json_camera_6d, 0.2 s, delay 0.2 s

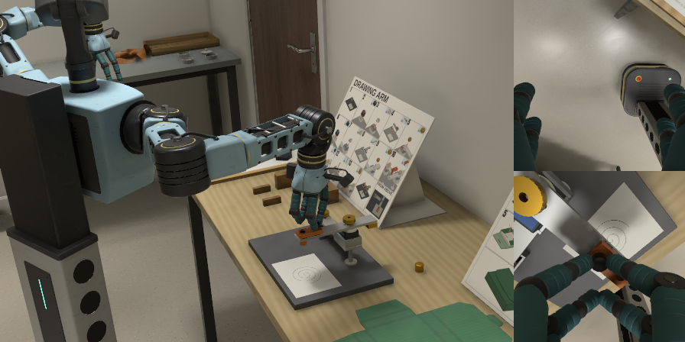R 111 104 1452, -1 90 44, -43 39 -81, 10, tips 19 -13 131, 19 13 131, -19 6 128, -19 -6 128. L -483 -296 2102, 8 91 40, 76 21 -61, 112, tips 19 66 131, 19 -66 131, -19 -66 131, -19 66 131. Base. Camera 830, -8 -91 -40
{"right": {"position": [0.111, 0.104, 1.452], "rotation": [0.901, 0.194, -0.388, -0.434, 0.391, -0.811], "gripper": 0.010, "thumb": [0.019, -0.013, 0.131], "index": [0.019, 0.013, 0.131], "middle": [-0.019, 0.006, 0.128], "ring": [-0.019, -0.006, 0.128]}, "left": {"position": [-0.483, -0.296, 2.102], "rotation": [0.642, -0.353, 0.681, 0.763, 0.205, -0.613], "gripper": 0.112, "thumb": [0.019, 0.066, 0.131], "index": [0.019, -0.066, 0.131], "middle": [-0.019, -0.066, 0.131], "ring": [-0.019, 0.066, 0.131]}, "base": [0.000, 0.000, 0.000]}

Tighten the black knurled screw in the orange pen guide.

{"right": {"position": [0.112, 0.104, 1.452], "rotation": [0.891, 0.202, -0.406, -0.453, 0.389, -0.802], "gripper": 0.019, "thumb": [0.019, -0.018, 0.131], "index": [0.019, 0.019, 0.131], "middle": [-0.019, 0.011, 0.128], "ring": [-0.019, -0.011, 0.129]}, "left": {"position": [-0.483, -0.296, 2.102], "rotation": [0.642, -0.353, 0.681, 0.763, 0.204, -0.614], "gripper": 0.112, "thumb": [0.019, 0.066, 0.131], "index": [0.019, -0.066, 0.131], "middle": [-0.019, -0.066, 0.131], "ring": [-0.019, 0.066, 0.131]}, "base": [0.000, 0.000, 0.000]}
